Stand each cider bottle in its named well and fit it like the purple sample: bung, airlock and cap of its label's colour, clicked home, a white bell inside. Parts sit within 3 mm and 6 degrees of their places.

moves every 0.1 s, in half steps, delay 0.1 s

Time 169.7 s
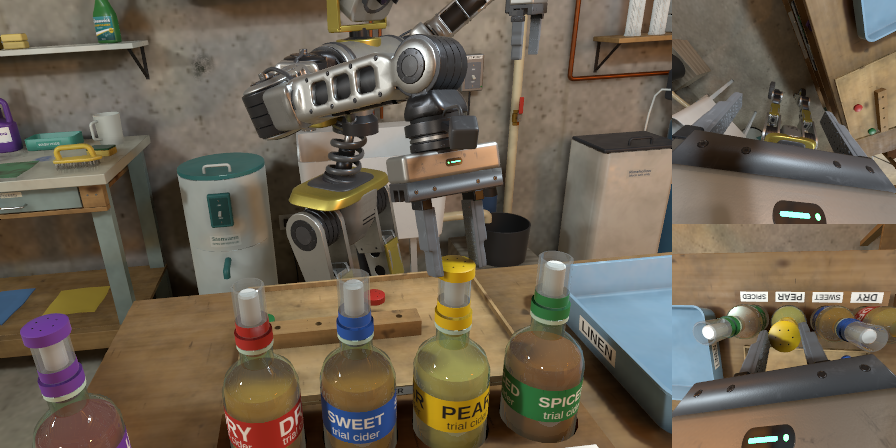C522 R533567373510595471405501469041e481531440 L605528539500600500442500418110e610485609

hold
hold
R500532500505500502500
R500520500503500501500
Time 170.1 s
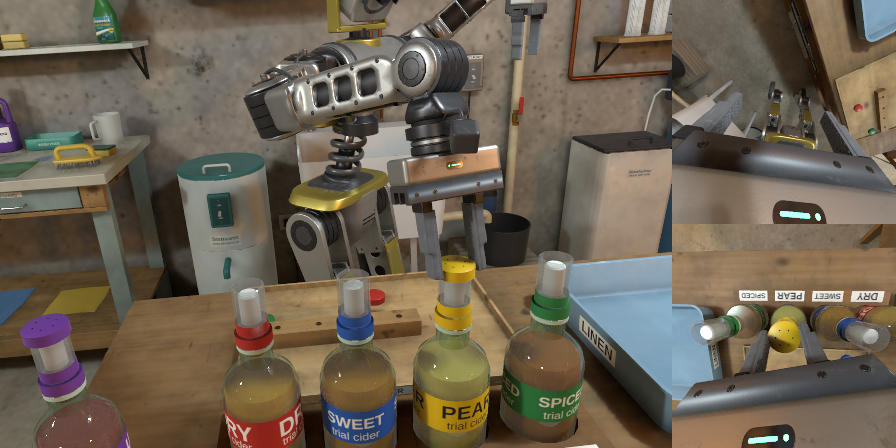C522 R533567373510596472405501469041e481532440 L605528539500600500442500418110e610485609

R500510500
R500500500500500500517
R503498501
hold
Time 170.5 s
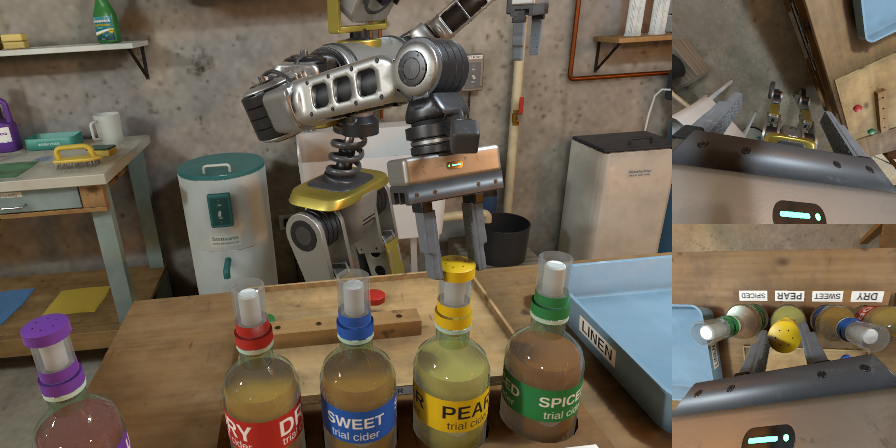C522 R533567373510596472405501469056e480532440 L605528538500600500442500418110e610485609

R500498500
R500494500
R500480504
R497468512
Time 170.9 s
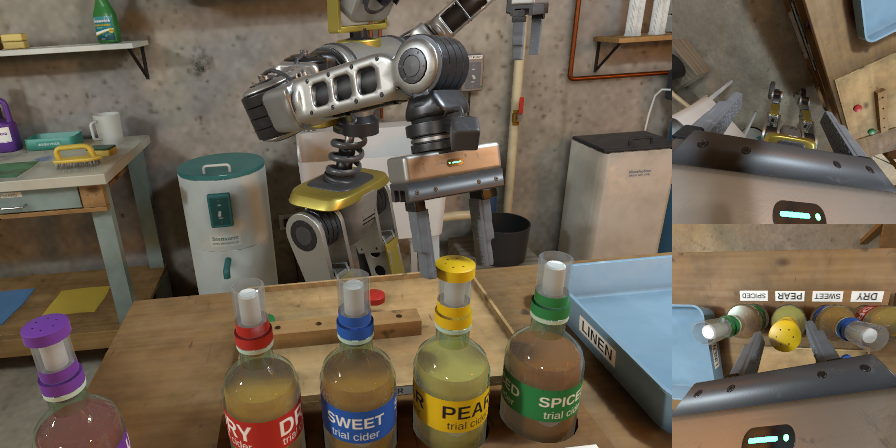C522 R533566373510596472405501469058e480531440 L605528538500600500442500418110e610485609

R483472531
R467488549500502500500
R448510562
R436530567500504500500
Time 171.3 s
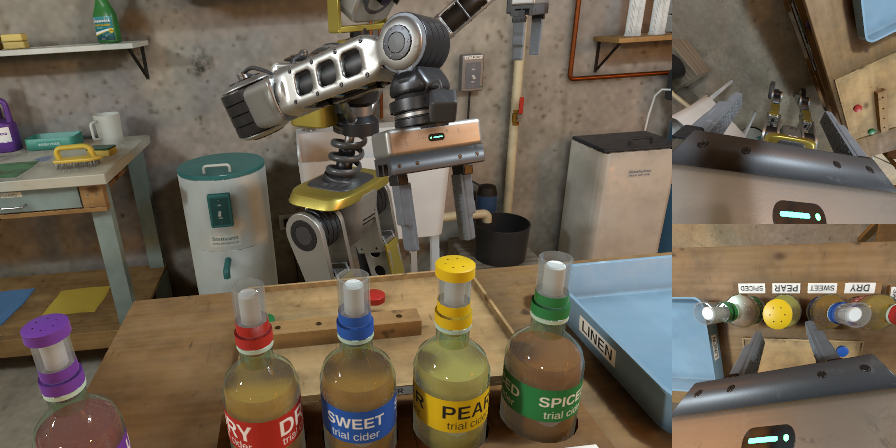C522 R528562381510595472405501469058e473531441 L605528538500600500442500418110e610485609

R428544564502506499500
R425550559503506501500
R425556553503508501500
R425560548500508500500
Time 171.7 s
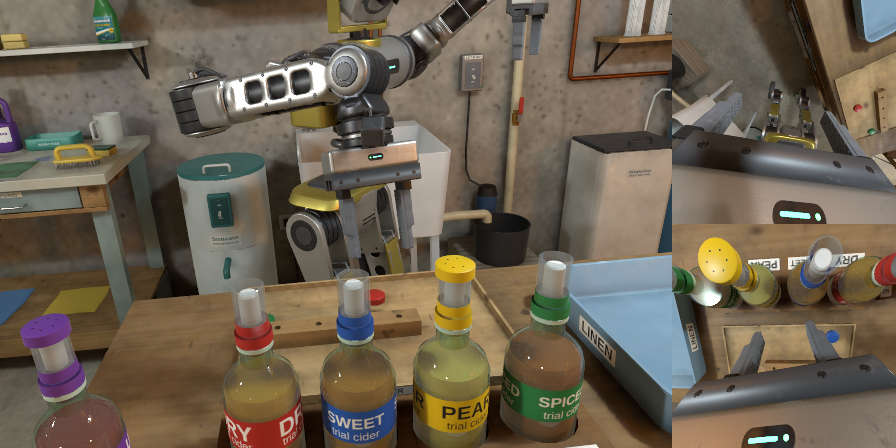C522 R512571395508595471404500474058e451531449 L605528538500600500442500418110e610485609

R424562542500506500500
R424566535502506499500e442482552
R427572528502506499500e453488547
R429574522500506500500e465488539
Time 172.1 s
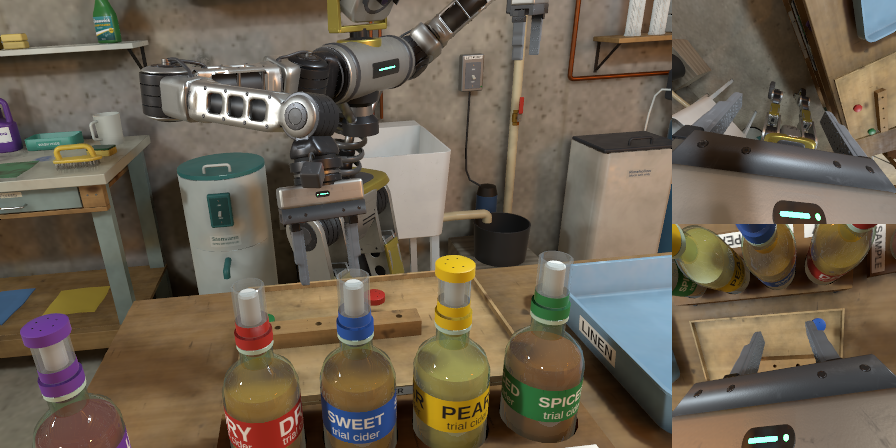C522 R495586403507596471402501479058e435526461 L605528538500600500442500418110e610485609

R434578518501506502500e474488531
R438584514501506502500
R448588505500506500500
R459588501500504500500
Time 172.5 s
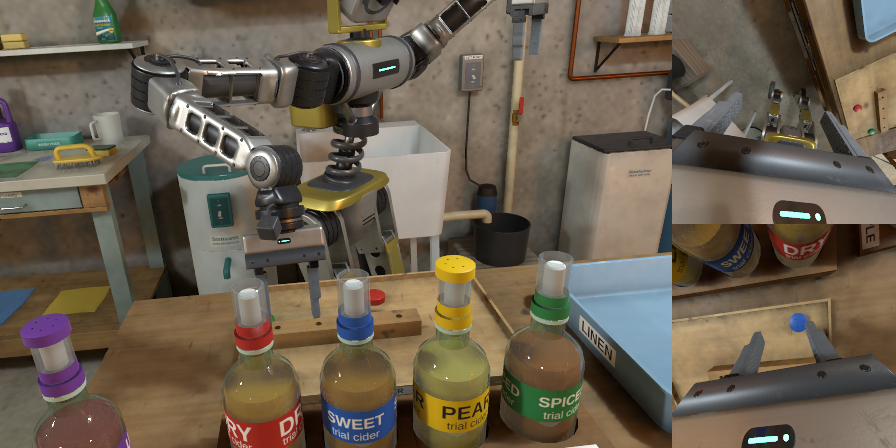C522 R481604407505596471401500483058e429524467 L605528538500600500442500418110e610485609

R473578499
R486562497500502500500
R495540498
R497524499
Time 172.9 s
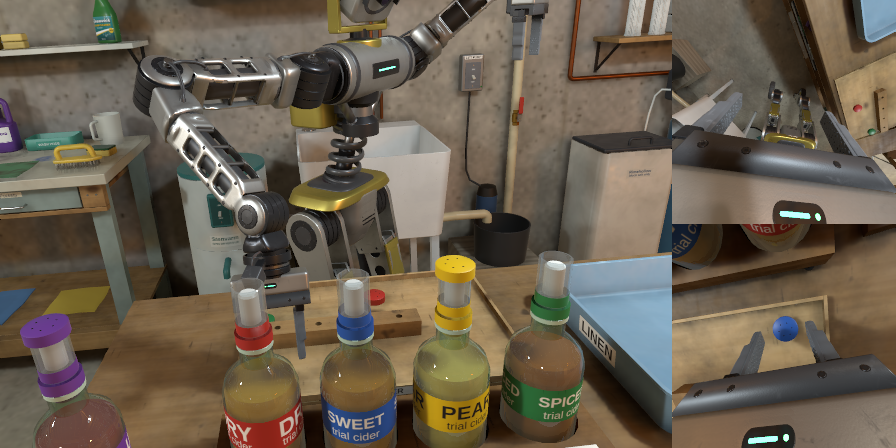C522 R476620406505596471401500485058e432525464 L605528538500600500442500418110e610485609

R500514500
R500506500
hold
hold
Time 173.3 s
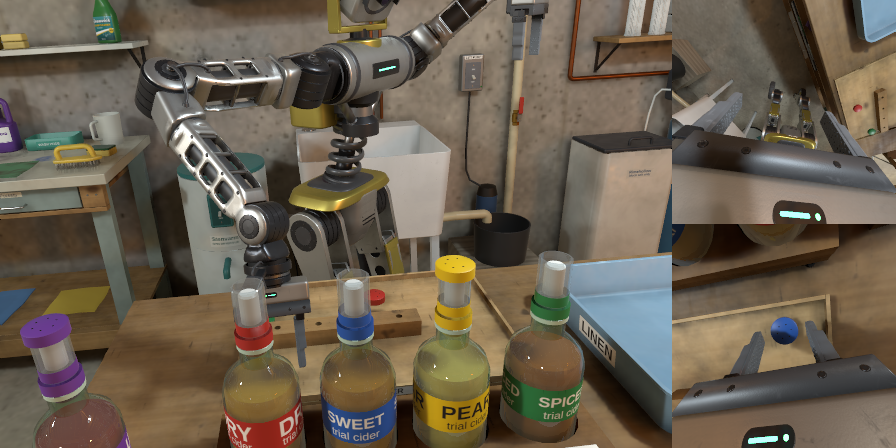C522 R476622406504596471401500485058e433525463 L605528538500600500442500418110e610485609

hold
R503516497
R507530495
R505530496
R502522499
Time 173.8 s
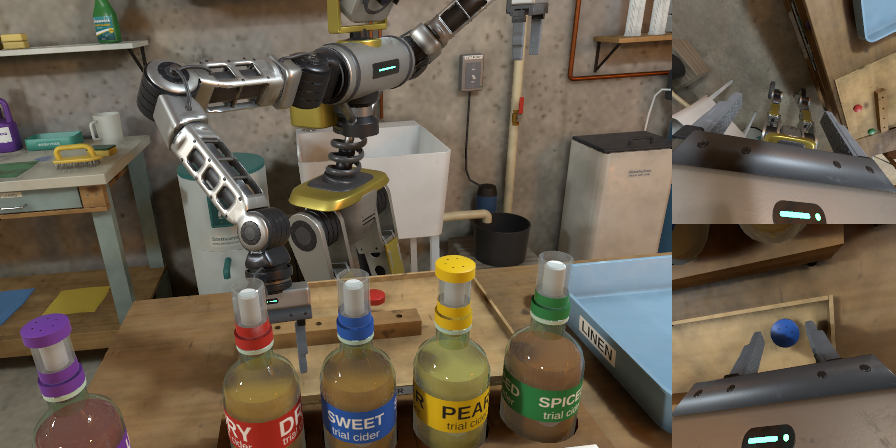C522 R476625406505596471401500485058e435527461 L605528538500600500442500418110e610485609

R498514501
R498506501
R500502500
hold
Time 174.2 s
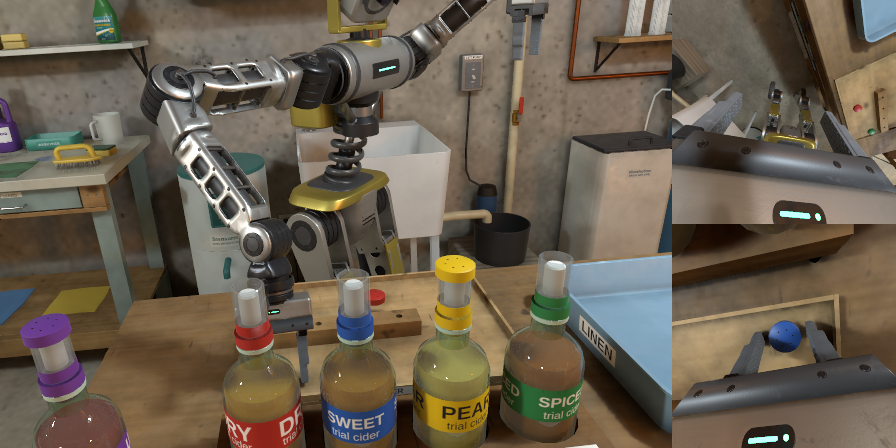C522 R476629405504596471401500485058e437528459 L605528538500600500442500418110e610485609

R500500500500500500468
hold
hold
hold
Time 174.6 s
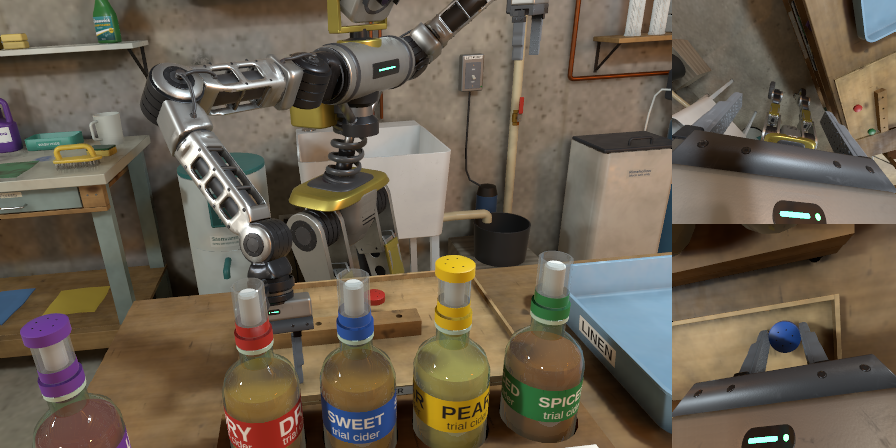C522 R476629406505596471401500485042e437528459 L605528538500600500442500418110e610485609

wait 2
R500480500
R500456500
R502432499e472488530
R504416498
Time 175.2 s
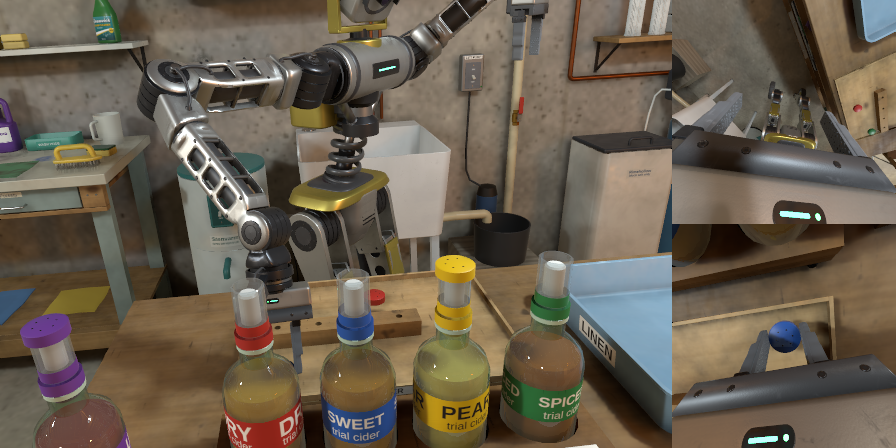C522 R476622406504596471401500485042e435526461 L605528538500600500442500418110e610485609

R506406493
R510402487
R515402480
R520404476
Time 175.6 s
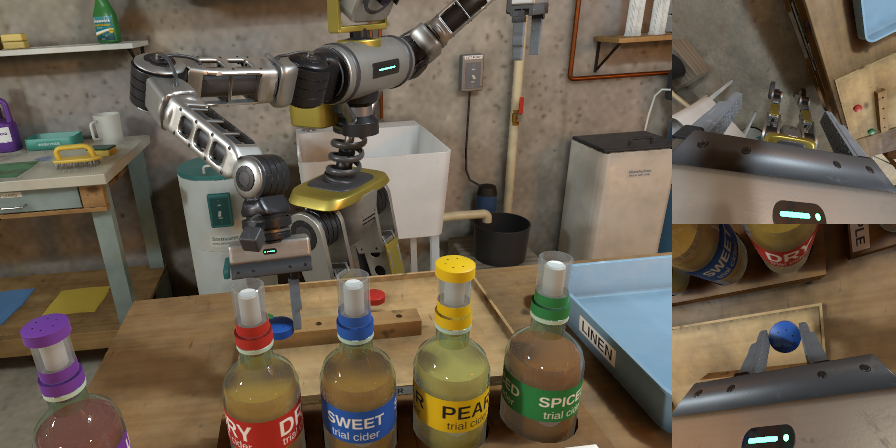C522 R478601403505596471401500485042e429523468 L605528538500600500442500418110e610485609

R523408468500502500500e508514488
R529412461
R535416454
R540422452
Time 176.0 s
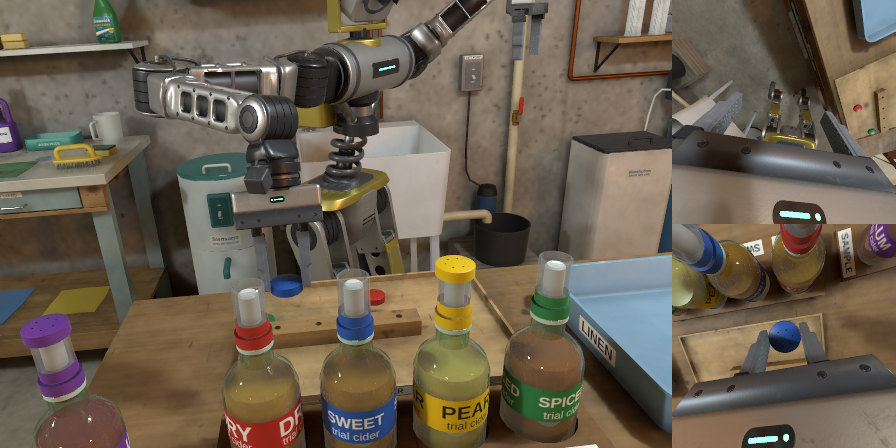C522 R484581396504596471401500486042e431525465 L605528538500600500442500418110e610485609

R544426446498502501500
R544432441
R549438437
R551446436
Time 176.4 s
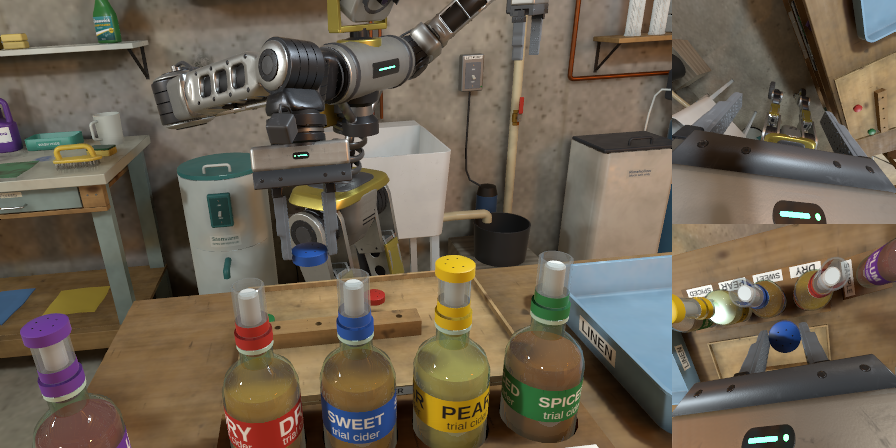C522 R494564384504596471401500487042e443528454 L605528538500600500442500418110e610485609

R547462442
R539478450
R528500464498502501500
R515518478
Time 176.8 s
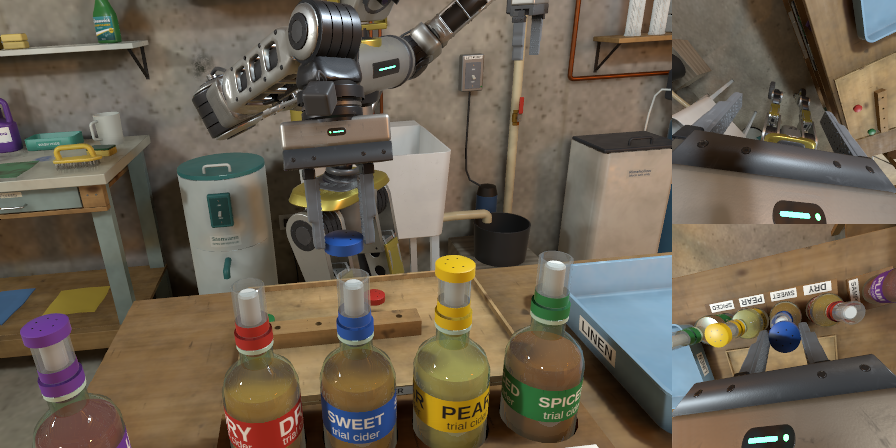C522 R504557372504596471401500487042e462530444 L605528538500600500442500418110e610485609

R504520489
R501514497
R500508500
R500504500
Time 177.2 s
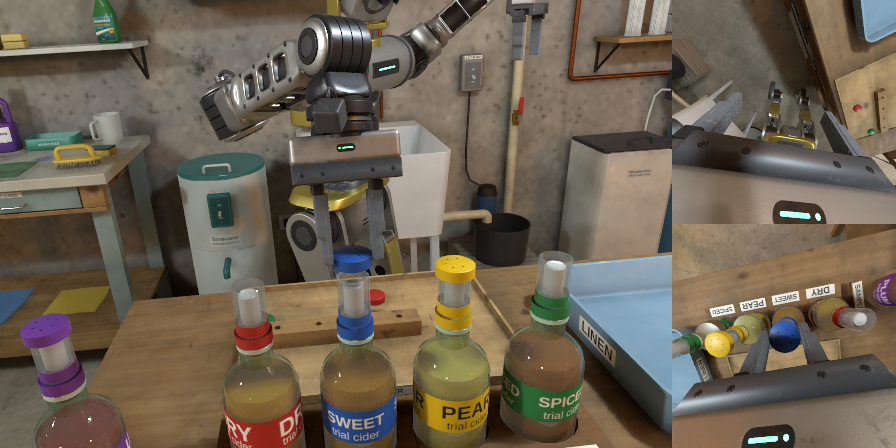C522 R505561370504595470401500488042e465531443 L605528538500600500442500418110e610485609

hold
hold
hold
R500508500
R501516502
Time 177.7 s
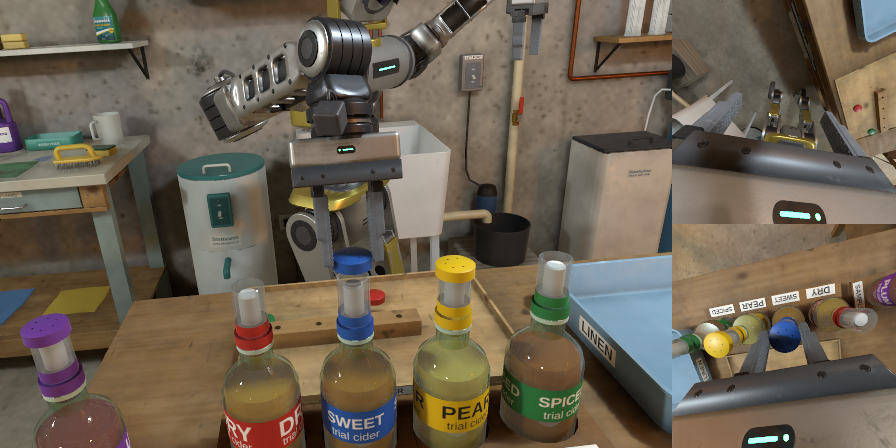C522 R505561370504595470401500488042e464531443 L605528538500600500442500418110e610485609

R501520502502500499500
R500520500
R499524498
R500530500503500501500
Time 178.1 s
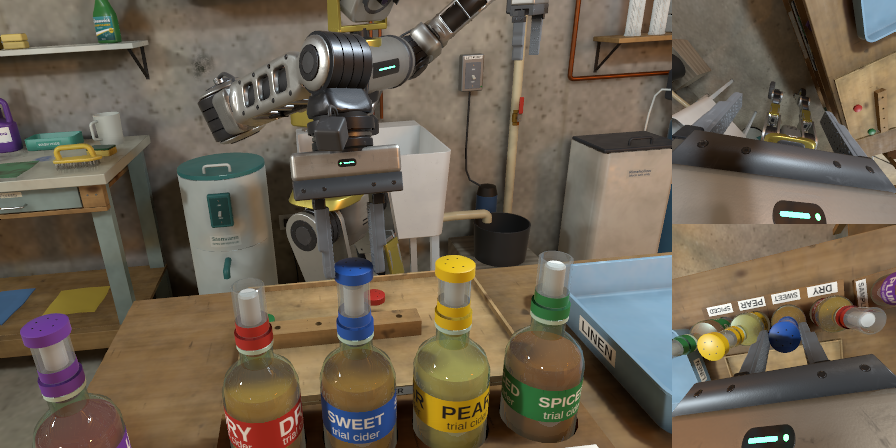C522 R505565370504596471401500488042e464532444 L605528538500600500442500418110e610485609

R501532502504500500500
R500544500507500501500
R500546500
R500544500508498503500
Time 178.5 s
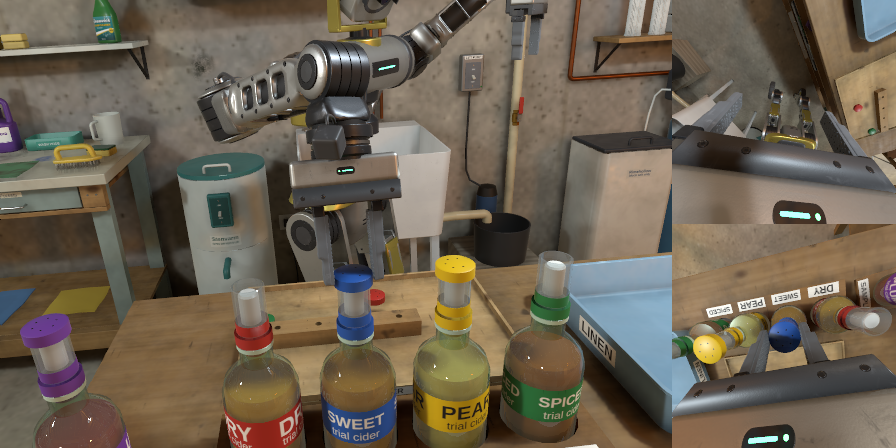C522 R505567370505595470401501488042e463533444 L605528539500600500442500418110e610485609

R500542500
hold
R500538500
R500530500505500502500
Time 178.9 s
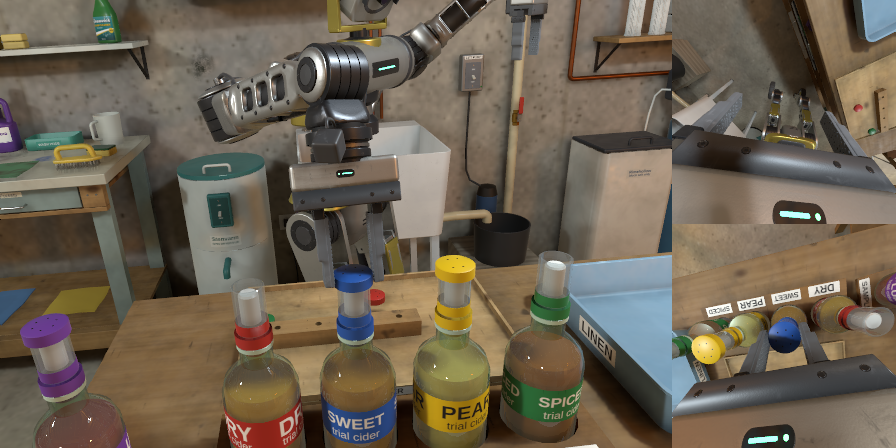C522 R505567371505596471401502488041e463533444 L605528539500600500442500418110e610485609

R500518500
R500508500503500501500
R501498502500500500516
R501496502
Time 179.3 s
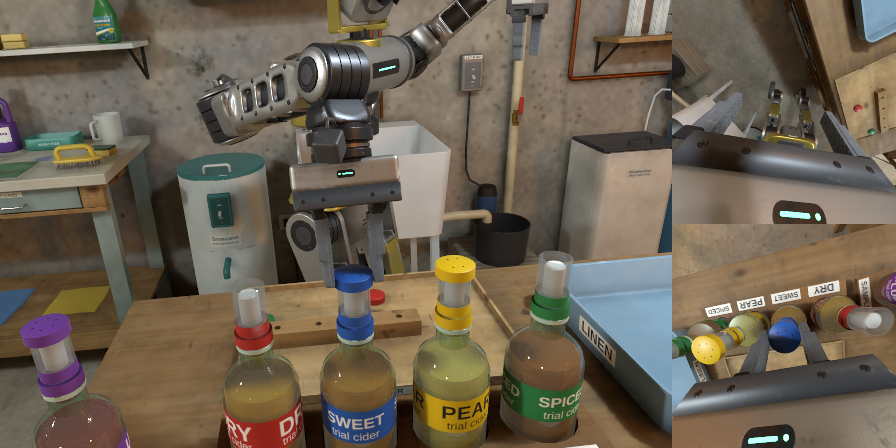C522 R505567370505596471401501488043e463533444 L605528538500600500442500418110e610485609

hold
R502498499
R502496499
R500480500
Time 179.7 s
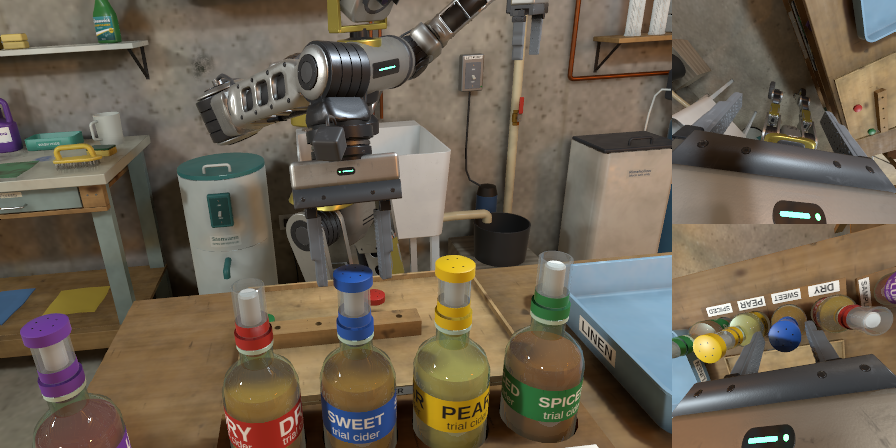C522 R505567371505596471401501488057e463533444 L605528538500600500442500418110e610485609

R500460504
R503456521500502500500
R506464539500504500500
R506488563500508500500
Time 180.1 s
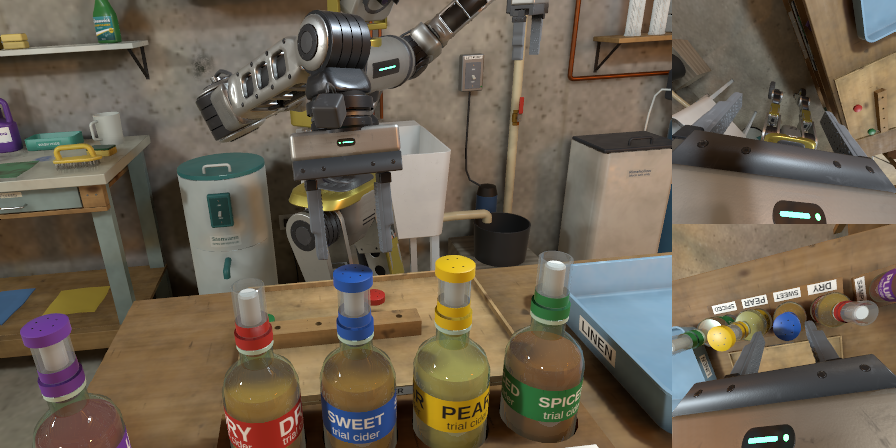C522 R506559374505596471401501489057e463531444 L605528538500600500442500418110e610485609

R510512583500512500500
R510532592500518500500
R510546592500522500500
R511556591503524501500
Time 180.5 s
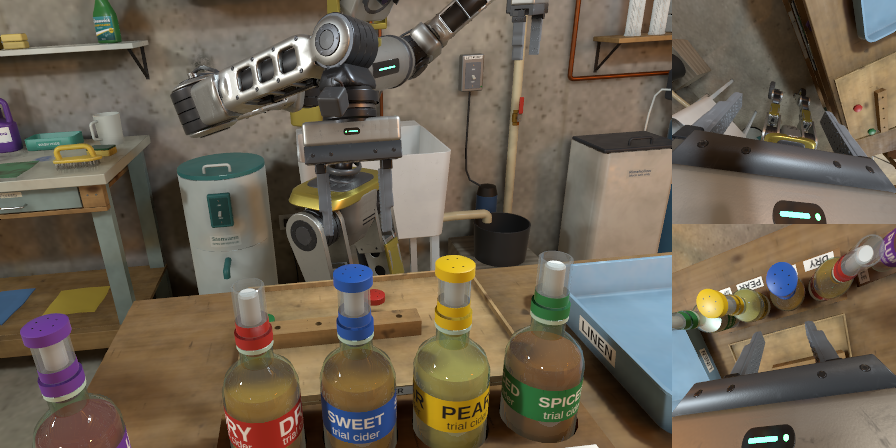C522 R507562392501595470400501500057e452530448 L605528538500600500442500418110e610485609

R511558589503524501500
R511560589502524499500
R510562587502524499500
R509564586502524499500
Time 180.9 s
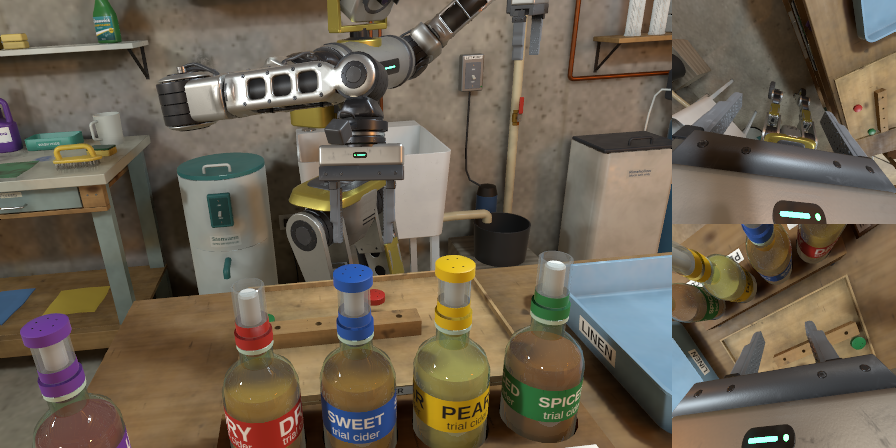C522 R509575411495595470402501518057e445529453 L605528538500600500442500418110e610485609

R508564584502524499500
R510564583503524501500
R510564583503524501500
R509566581500524500500
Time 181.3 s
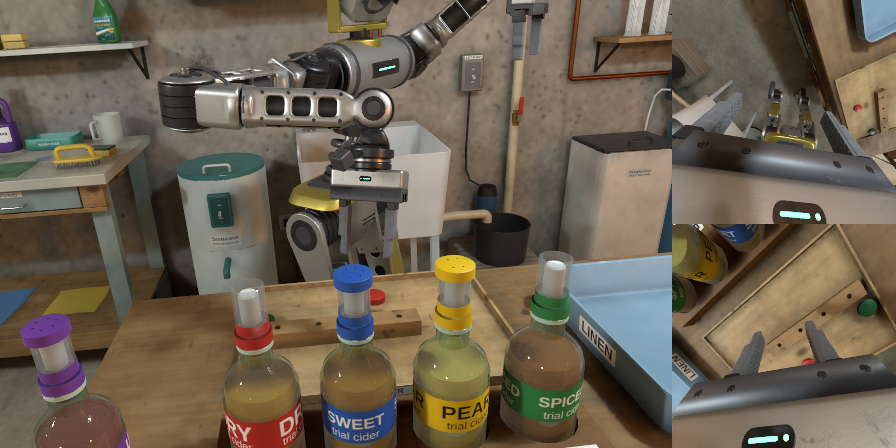C522 R511589430490596472407500536057e445529453 L605528538500600500442500418110e610485609

R509566581500524500500
R509568581500524500500
R510568578502522499500
R509568577502518499500e546534480
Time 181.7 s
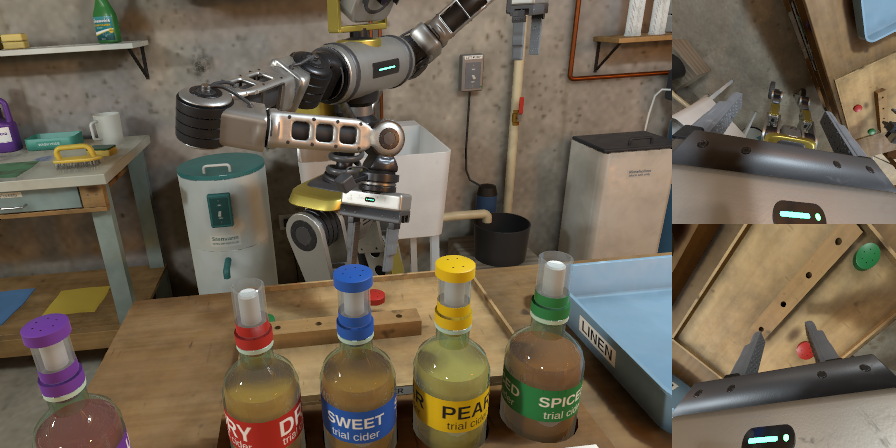C522 R513604448485595474414500552057e451535449 L605528538500600500442500418110e610485609

R507566571500514500500e549538483
R507554556500508500500
R505546541
R503534523
